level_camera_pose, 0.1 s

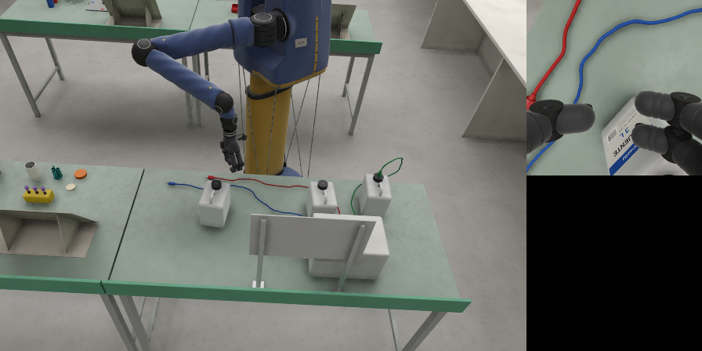R -78 1405 1383, 7 98 -17, 47 -19 -86, 31, tips 0 -27 158, 15 26 160, -15 26 160. Base. Camera 1577, 4 73 69, 100 -5 0
R480851596507598483547481414031t500500500i500500500m500500500 B500500500

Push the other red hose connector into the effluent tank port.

R467856603501599485534485407031
